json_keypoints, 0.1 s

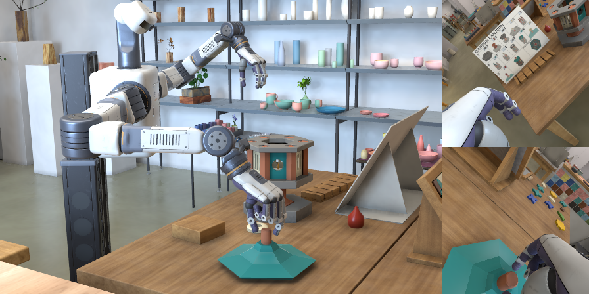R 445 -637 89, 0 0 -100, 92 -40 0, 21, tips 15 22 124, 15 71 125, 7 44 74, -10 40 66, -21 39 60. L 447 310 313, 0 0 -100, -73 68 0, 58, tips 16 -10 124, 24 -83 126, 6 -83 125, -10 -41 66, -21 -39 60. Base. Camera 371 -1917 547, -2 98 -21, 100 1 -2
{"right": {"points": [445.0, -637.7, 208.5, 426.3, -629.4, 88.6, 463.5, -645.4, 88.5], "thumb": [14.9, 21.8, 124.2], "index": [15.1, 70.8, 125.3], "middle": [6.5, 43.8, 74.4], "ring": [-10.3, 40.2, 66.3], "little": [-21.3, 38.8, 59.9]}, "left": {"points": [447.3, 310.4, 432.5, 418.9, 336.3, 312.4, 475.8, 283.6, 312.6], "thumb": [15.5, -10.2, 124.2], "index": [23.7, -82.5, 125.6], "middle": [6.2, -83.0, 124.8], "ring": [-9.8, -40.6, 66.0], "little": [-21.1, -39.2, 59.8]}, "base": [0.0, 0.0, 0.000]}

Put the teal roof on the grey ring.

{"right": {"points": [445.3, -637.6, 198.3, 428.9, -630.2, 78.3, 461.7, -644.4, 78.3], "thumb": [14.9, 25.2, 124.2], "index": [15.1, 65.9, 125.3], "middle": [6.5, 43.8, 74.5], "ring": [-10.4, 40.3, 65.6], "little": [-21.0, 38.9, 59.9]}, "left": {"points": [447.4, 310.4, 432.5, 418.9, 336.4, 312.4, 475.9, 283.6, 312.6], "thumb": [15.5, -9.6, 124.1], "index": [23.8, -83.0, 124.9], "middle": [6.1, -83.7, 125.7], "ring": [-9.8, -40.2, 65.5], "little": [-20.9, -39.2, 59.8]}, "base": [-0.1, 0.0, 0.000]}
